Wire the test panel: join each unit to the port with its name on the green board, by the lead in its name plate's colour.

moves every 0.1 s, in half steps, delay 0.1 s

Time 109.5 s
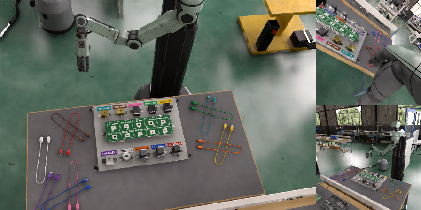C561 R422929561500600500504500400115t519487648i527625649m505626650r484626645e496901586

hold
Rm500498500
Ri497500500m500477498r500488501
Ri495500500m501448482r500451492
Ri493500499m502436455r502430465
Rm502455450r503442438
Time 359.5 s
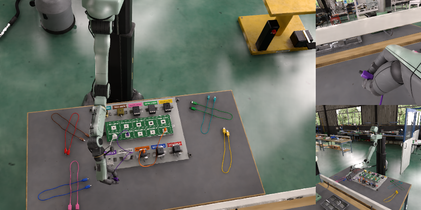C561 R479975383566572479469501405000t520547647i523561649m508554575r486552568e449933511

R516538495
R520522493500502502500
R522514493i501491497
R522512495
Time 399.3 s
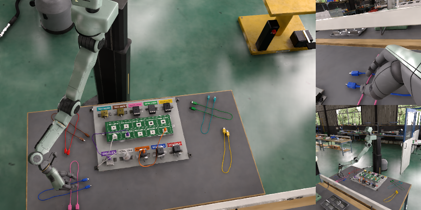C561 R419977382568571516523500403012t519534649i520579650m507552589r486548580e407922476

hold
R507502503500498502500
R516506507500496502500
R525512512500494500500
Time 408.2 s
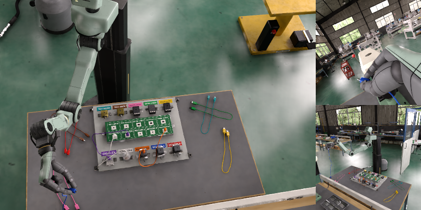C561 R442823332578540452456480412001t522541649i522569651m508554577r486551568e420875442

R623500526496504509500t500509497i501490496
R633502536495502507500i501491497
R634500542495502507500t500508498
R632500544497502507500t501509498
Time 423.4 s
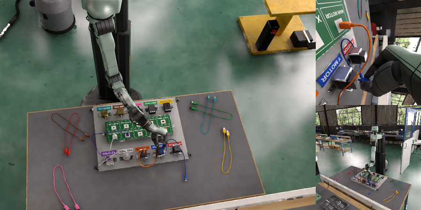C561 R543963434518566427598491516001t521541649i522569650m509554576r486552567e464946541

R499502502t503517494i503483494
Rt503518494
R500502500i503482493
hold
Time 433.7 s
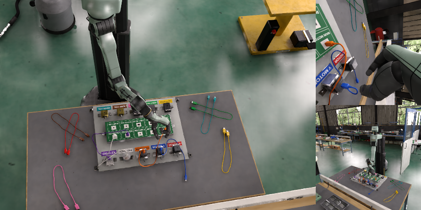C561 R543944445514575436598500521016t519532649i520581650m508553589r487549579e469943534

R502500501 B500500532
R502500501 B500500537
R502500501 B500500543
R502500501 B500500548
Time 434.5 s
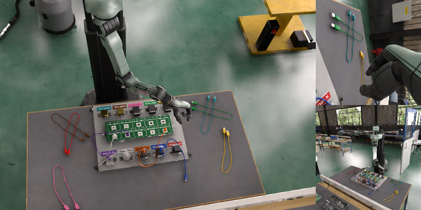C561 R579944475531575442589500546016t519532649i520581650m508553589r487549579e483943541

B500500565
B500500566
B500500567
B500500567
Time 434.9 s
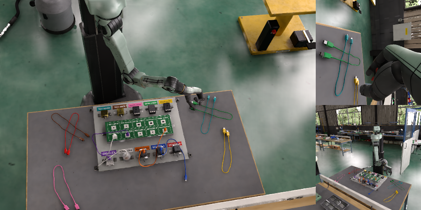C561 R599944503542575449577500564016t519532649i520581650m508553589r487549579e491943547

B500500567
B500500566
B500500563
B500500561
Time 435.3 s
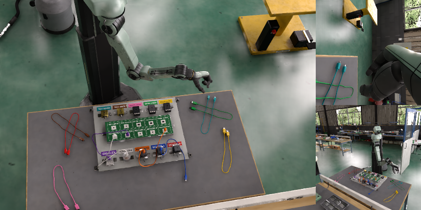C561 R613944535552575459562500578016t519532649i520581650m508553589r487549579e499943556

B500500558
B500500555
B500500551
R500500498 B500500546
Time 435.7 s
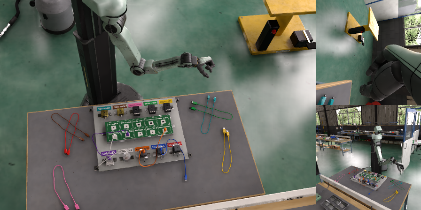C561 R620944564558575469547500588016t519532649i520581650m508553589r487549579e504943565

B500500541
B500500535
B500500529
B500500523
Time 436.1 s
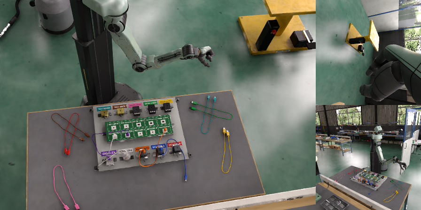C561 R621944585561575476536500593016t519532649i520581650m508553589r487549579e506943572

R500500498 B500500517
R500500496500502500500 B500500511
hold
B507500500
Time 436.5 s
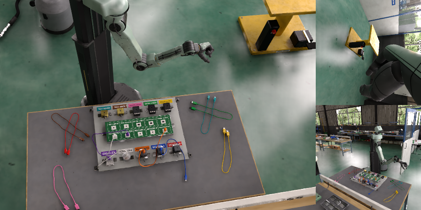C561 R621944592562575478533500594016t519532649i520581650m508553589r487549579e507943575

B520500499
B533500499
B543500500
B549500500
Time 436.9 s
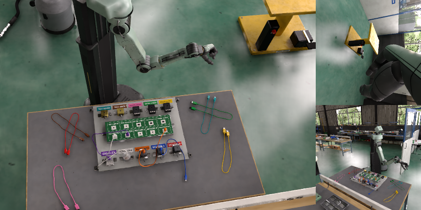C561 R630943586562575478533500594016t519532649i520581650m508553589r487549579e513943571

B550500500
B548500500
B542500500
B533500500
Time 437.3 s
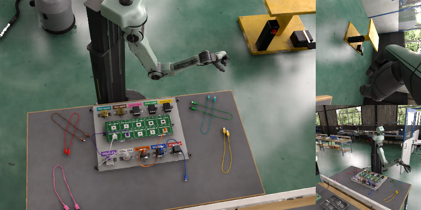C561 R648944574562575478533500594016t519532649i520581650m508553589r487549579e531943558

B521500500
hold
hold
hold
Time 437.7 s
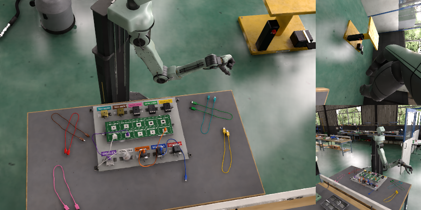C561 R655944569562575479533500594016t519532649i520581650m508553589r487549579e540943553

hold
hold
E497500
E481500
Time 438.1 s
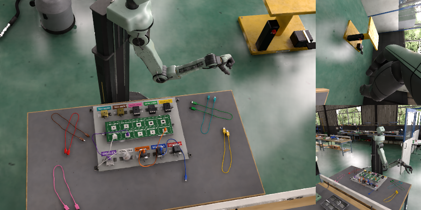C561 R654944569562575478533500594016t519532649i520581650m508553589r487549579e539943553

E453500
E420500
E390500
E369500
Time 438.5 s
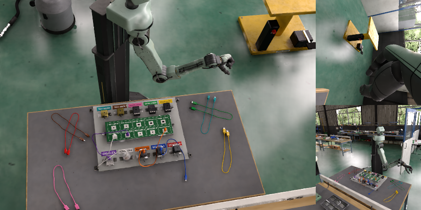C561 R654944570562575478533500594016t519532649i520581650m508553589r487549579e539943553

E359500
E362500
E378500
E406500
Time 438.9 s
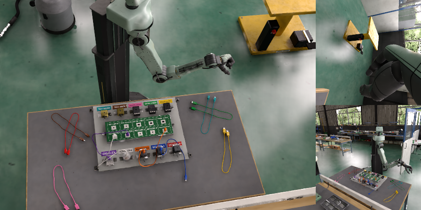C561 R654944570562575478533500594016t519532649i520581650m508553589r487549579e539943553

E441500
hold
hold
hold
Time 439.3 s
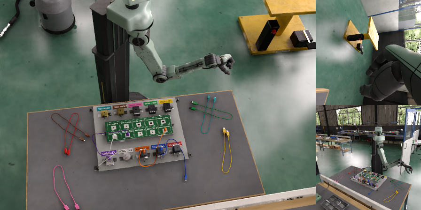C561 R654944570562575478533500594016t519532649i520581650m508553589r487549579e539943553

hold
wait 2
R498492490503506504500t500501500i500499500
R495484478505512507500t500503499i500497499
R494478462509524513500t501512497i501488497m500500498r500500498
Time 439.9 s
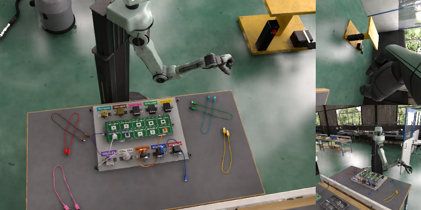C561 R654943569561576478535500594015t519532649i520581650m508553589r487549579e540943553

R492478447515534520500t500501500i499500500m499500500r500499500
R492480438518542522500t501508498i501492498m500500499r500500499
R492486434518548522500t499495502i499505502m500500501r500500501
R490488433518550522500t500504499i500496499m500500499r500500499
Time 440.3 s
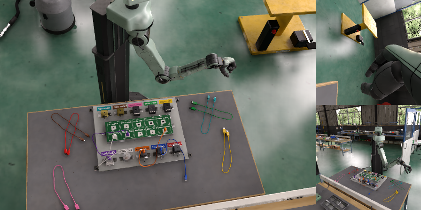C561 R651939558544586474557496582006t520538647i521575649m508553589r487548579e544941550

R488490432519550520500t499495501i499505501m500500501r500500501
R487492434517550519500t500496501
R486496433516550517500
R486496431515550514500
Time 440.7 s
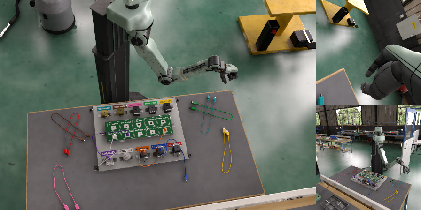C561 R648938543519595475584497554009t519536648i521576649m508553589r487548579e549938546

R486496433515552514500
R484498432515554514500
R482498431514552511500
R482500431514552509500
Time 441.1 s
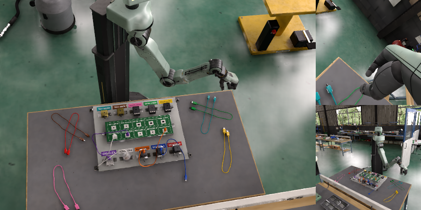C561 R644937528500599484599503517012t519534649i521578650m508553589r486549580e552936542

R482502431512554508500
R480502431510554507500
R480502431510554507500
R478504430509556504500
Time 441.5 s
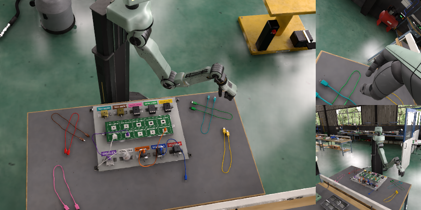C561 R639937513490599497597509476012t519534649i521578650m508553589r486549580e553934537

R476504431507556503500
R476504431506554501500
R474506430504554500500
R474508430504556500500
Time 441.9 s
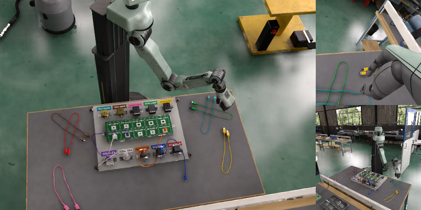C561 R633938497489599509577514438012t519534649i521578650m508553589r486549580e553933532

R474508430503556499500
R470508428499556497500
R468510429499554497500
R468512429497554496500
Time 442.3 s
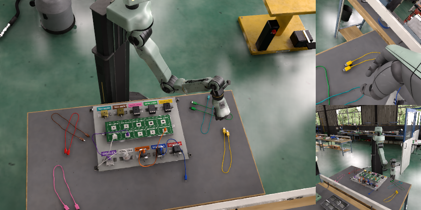C561 R628940481496599516544516412012t519534649i521578650m508553589r486549580e553933528

R468512429495556496500
R465512430495556493500
R462514431493554492500
R462516431490554493500
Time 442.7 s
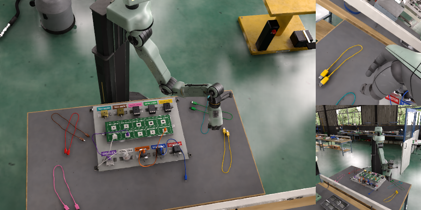C561 R620943465507599514503513401012t519534649i521578650m508553589r486549580e551932524

R460518430488554492500
R460520432486554491500
R459522434485554490500
R459524434483554490500
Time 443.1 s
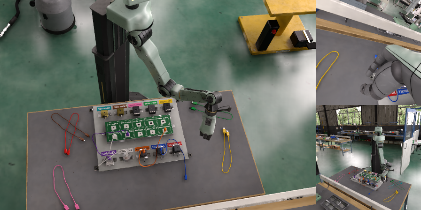C561 R612947449517599501463507407012t519534649i521578650m508553589r486549580e549932521

R456528435480552490500
R456532435478550490500
R455534436478550490500
R453540440477550489500
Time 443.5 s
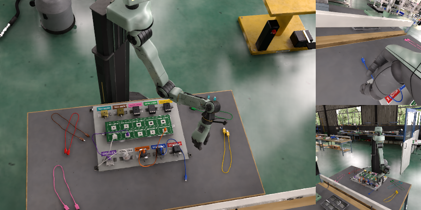C561 R602953433521595479429500429012t519534649i521578650m508553589r486549580e547933518

R453546442474550490500
R453554446472548489500
R455560450470546488500
R458568458468544489500
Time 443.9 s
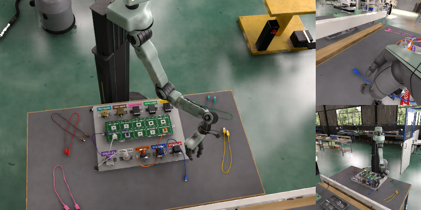C561 R591962419517587454408497461012t519534649i521578650m508553589r486549580e545932516

R465568467469540490500
R475554479478530491500
R484536488485518495500
R492518494492508498500
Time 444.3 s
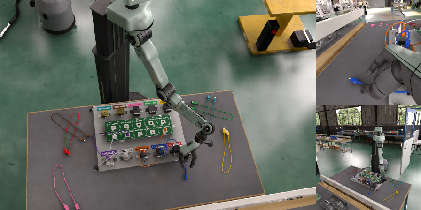C561 R583976410506574433400499490012t519534649i521578650m508553589r486549580e547930512

hold
hold
R500480500
R500458500
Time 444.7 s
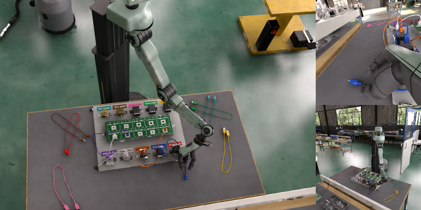C561 R582978409504572430400500494012t519534649i521578650m508553589r486549580e547929511

R500428500
R500404500
R500392500
R501396498500502500500
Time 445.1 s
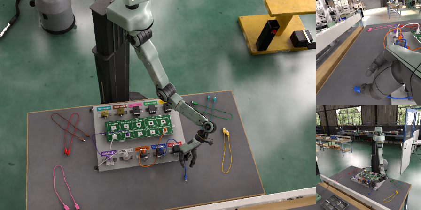C561 R582963409504572431400500493012t519534649i521578650m508553589r486549580e547930512

R501420498
R498448499
R498474499500500500500
hold
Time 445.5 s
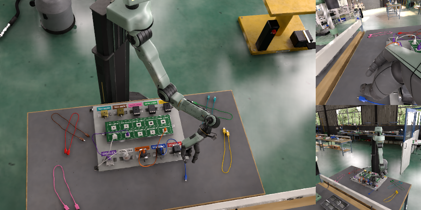C561 R582945409504572431400500494012t519534649i521578650m508553589r486549580e549927510

hold
hold
B500500499
B505500491
B513500476
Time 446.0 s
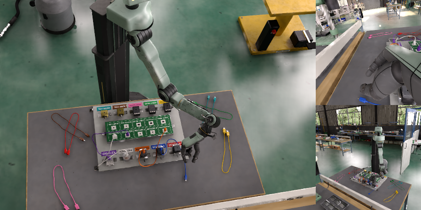C561 R582944409504572431400500494012t519534649i521578650m508553589r486549580e549927510

B519499464
R501506492 B521499460
B518499467
B511500481
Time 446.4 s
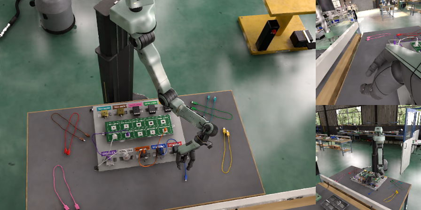C561 R572945395497572431400500504012t519534649i521578650m508553589r486549580e549927499

R499494508
R501494509
hold
R501502498
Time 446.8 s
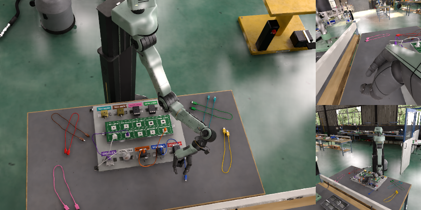C561 R569944392495572431400500507012t519534649i521578650m508553589r486549580e549927496

hold
hold
hold
R506486508
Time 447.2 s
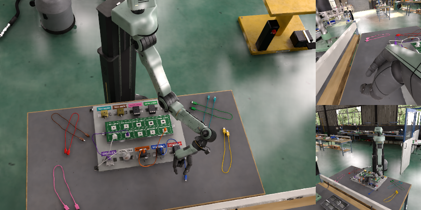C561 R569944391495572431400500507012t519534649i521578650m508553589r486549580e549927496

R513476517500498500500
R524482535500496500500
R535498554500494500500
R540532557500492500500
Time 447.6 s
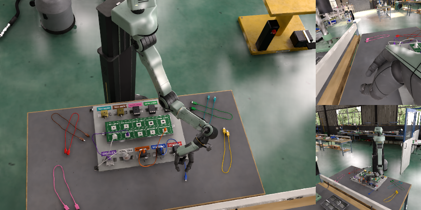C561 R572941396496572431400500505012t519534649i521578650m508553589r486549580e550928498

R536568552500492500500
R527592538500492500500
R518604527500492500500
R511606518500492500500
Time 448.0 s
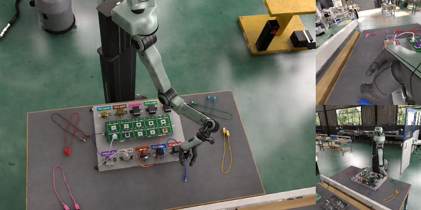C561 R580954407501572431400500499012t519534649i521578650m508553589r486549580e549933507

R505596510500492500500
R503572505
R501548504501496498500
R499522502
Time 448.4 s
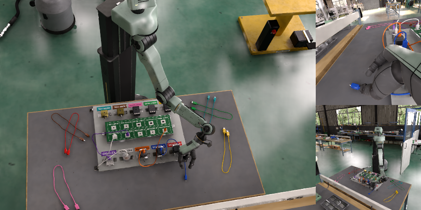C561 R581974409503572430400500495012t519534649i521578650m508553589r486549580e546936511

R500506500
hold
hold
R500502494
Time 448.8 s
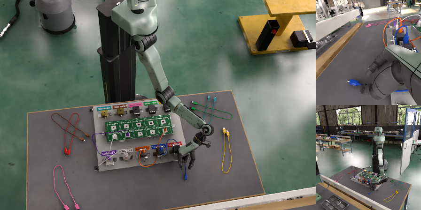C561 R581977410505572430400501494012t519534649i521578650m508553589r486549580e545937512

R501504485501502503500
R502510475501504503500
R502514467500506500500
R504516463500508500500
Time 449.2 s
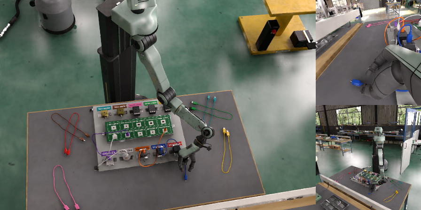C561 R582979406503572431400499496012t519534649i521578650m508553589r486549580e548935509

R503516465500506500500
R502514475500504500500
R501512485
R501510492
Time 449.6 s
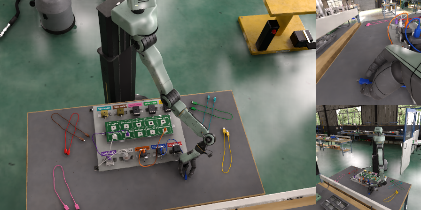C561 R582983399499572430400499500012t519534649i521578650m508553589r486549580e553928501

R501506496
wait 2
Rt499503500
Rt499506500i500497501
hold
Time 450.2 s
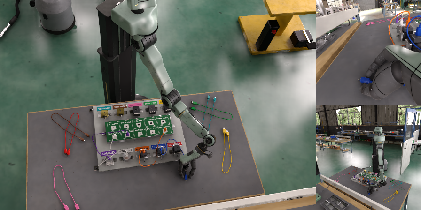C561 R582984398500572430400500500011t520535649i521578650m508553589r486549580e554927500

Rt499506500i501495500
Rt499505500i501493500
Rt499505500i501494500
Rt498506500
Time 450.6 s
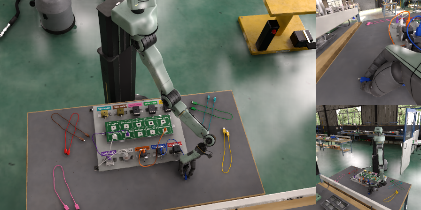C561 R582984398500572430400500500003t521541649i521573651m508553589r486549580e554927500

Rt499507498i501494498m500500499
Rt500512496i502489496m500500496r500500497
Rt500516494i502484494r500500496
Rt500516494m500500496
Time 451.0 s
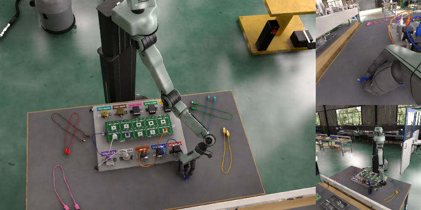C561 R582984398500572430400500500000t521542650i522571651m508553588r486549579e554927500

Rt500517494i503484494m500500496r500500497
Rm500500496r500500497
Rm500500496r500500497
Rm500500496r500501497
